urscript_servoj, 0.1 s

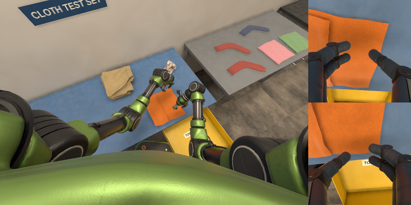R joints 0 1 97 38 -115 72, 439 -158 914, 0 0 -100, 50 -87 0, 30, tips 0 -24 146, 12 23 146, -12 23 147. L joints -24 22 69 25 -59 140, 596 -55 915, 1 0 -100, 53 -85 1, 30, tips 0 24 146, 12 -23 146, -12 -23 146. Torso joints 758. Base. Head 5 66. Camera 94 4 1740, 40 4 -91, 9 -100 0
servoj([-0.0038, 0.0251, 1.6907, 0.6662, -2.0066, 1.2519]) # right
rq_move(195) # right
set_thumb([0.000, -0.024, 0.146]) # right
set_index([0.012, 0.023, 0.146]) # right
set_middle([-0.012, 0.023, 0.147]) # right
servoj([-0.4244, 0.3896, 1.2087, 0.4305, -1.0222, 2.4356]) # left
rq_move(194) # left
set_thumb([0.000, 0.024, 0.146]) # left
set_index([0.012, -0.023, 0.146]) # left
set_middle([-0.012, -0.023, 0.146]) # left
set_torso([0.758])
set_base([0.000, 0.000, 0.0000])
set_head([0.0872, 1.1508])

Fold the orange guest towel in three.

servoj([-0.0043, 0.0249, 1.6879, 0.6647, -2.0043, 1.2506]) # right
rq_move(194) # right
set_thumb([0.000, -0.024, 0.145]) # right
servoj([-0.4240, 0.3914, 1.2027, 0.4320, -1.0183, 2.4329]) # left
rq_move(195) # left
set_middle([-0.012, -0.023, 0.147]) # left
set_base([0.000, 0.000, -0.0002])
set_head([0.0856, 1.1496])
